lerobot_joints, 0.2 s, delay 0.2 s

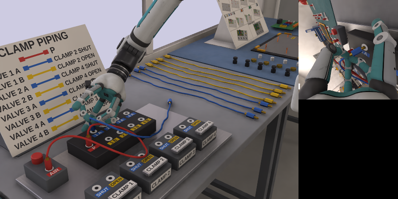R joints -13 64 78 70 61 111, 625 338 94, -13 81 -57, -88 -36 -31, 2, tips 0 -8 133, 89 -29 145, 5 7 133, -6 7 133, -89 -29 145. Torso joints 802. Base. Camera -1 843 558, 57 -69 -45, -77 -64 -1
{"j1.pos": -12.5, "j2.pos": 64.5, "j3.pos": 78.2, "j4.pos": 69.7, "j5.pos": 61.3, "j6.pos": 111.2, "grip.pos": 1, "thumb_x.pos": 0.0, "thumb_y.pos": -8.4, "thumb_z.pos": 133.3, "index_x.pos": 89.1, "index_y.pos": -29.3, "index_z.pos": 145.1, "middle_x.pos": 5.3, "middle_y.pos": 7.3, "middle_z.pos": 132.7, "ring_x.pos": -5.8, "ring_y.pos": 6.9, "ring_z.pos": 133.0, "little_x.pos": -89.0, "little_y.pos": -29.0, "little_z.pos": 145.5, "t1.pos": 801.7, "forward.pos": 0.0, "left.pos": 0.0, "turn_left.pos": 0.0}

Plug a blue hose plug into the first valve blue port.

{"j1.pos": -12.0, "j2.pos": 64.0, "j3.pos": 76.9, "j4.pos": 65.6, "j5.pos": 60.3, "j6.pos": 112.8, "grip.pos": 0, "thumb_x.pos": 0.0, "thumb_y.pos": 2.8, "thumb_z.pos": 124.0, "index_x.pos": 89.0, "index_y.pos": -29.4, "index_z.pos": 145.2, "middle_x.pos": -1.0, "middle_y.pos": -1.1, "middle_z.pos": 125.4, "ring_x.pos": 1.2, "ring_y.pos": -1.4, "ring_z.pos": 124.8, "little_x.pos": -88.9, "little_y.pos": -28.9, "little_z.pos": 145.5, "t1.pos": 801.3, "forward.pos": 0.0, "left.pos": 0.0, "turn_left.pos": 0.0}
